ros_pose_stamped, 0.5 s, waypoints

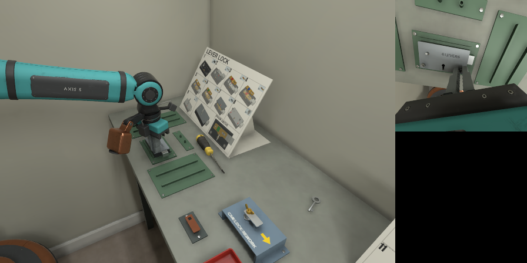R 657 -362 42, 0 0 -100, -7 -100 0, 8. Camera 189 -865 574, 68 47 -57, 56 -83 -2
pose: {position: {x: 0.6573, y: -0.3619, z: 0.0419}, orientation: {x: 0.999, y: -0.036, z: 0.001, w: 0.002}}
gripper: {position: 0.0085}

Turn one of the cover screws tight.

pose: {position: {x: 0.6572, y: -0.3619, z: 0.0416}, orientation: {x: 0.986, y: -0.166, z: -0.002, w: -0.002}}
gripper: {position: 0.0163}
